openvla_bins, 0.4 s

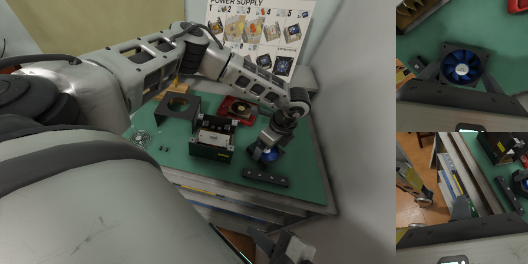R 142 258 402, -43 -10 90, 45 -88 12, 0. L 238 61 545, 0 63 78, 83 -44 35, 91. Base. Head 44 51. Camera 504, 0 -63 -78

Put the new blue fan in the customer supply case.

128 128 128 128 128 128 0 109 90 89 128 143 145 188 128 128 128 128 128
